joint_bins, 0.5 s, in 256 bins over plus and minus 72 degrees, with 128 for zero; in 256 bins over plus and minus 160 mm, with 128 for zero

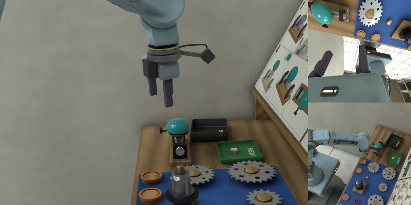R joints -22 16 11 104 -17 67 171, 444 246 184, 0 8 -100, 40 -92 -7, 72. Torso joints 437. Camera 440 -597 440, -3 96 -29, 100 0 -8

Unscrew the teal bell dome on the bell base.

84 136 79 119 142 134 129 255 128
